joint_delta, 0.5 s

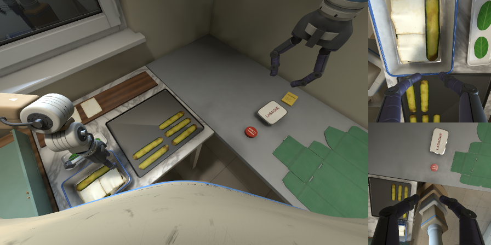R joints 140 29 -127 104 -71 38 -69, 380 -270 389, 0 0 -100, -69 -73 0, 41, tips 0 -29 146, 0 28 147. L joints 77 49 -112 129 -69 -29 27, 242 293 92, 3 0 -100, 75 66 2, 36, tips 0 27 147, 0 -26 147. Torso joints 591. Base. Head 0 60. Camera 83 1 663, 50 0 -87, 0 -100 0

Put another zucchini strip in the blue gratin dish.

R501501501501500501501501t500500500i500500500 L478303526318533544486501t500500500i500499500 B500500500 E500499
